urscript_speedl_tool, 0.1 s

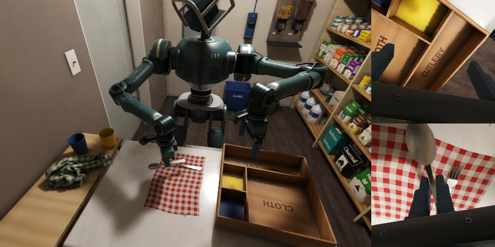R -69 622 531, 0 100 2, -29 -2 96, 10. L 243 485 515, 0 100 1, -10 -1 99, 110. Base. Camera 1535, 1 61 79, 100 -2 0

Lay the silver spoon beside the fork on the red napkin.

speedl(in_tool([-0.150, -0.016, 0.023, -0.01, 0.00, 0.98]), a=5) # right
rq_move(255) # right
speedl(in_tool([0.000, 0.000, 0.000, 0.00, 0.00, 0.00]), a=5) # left
rq_move(0) # left
set_base([0.000, 0.000, 0.00])
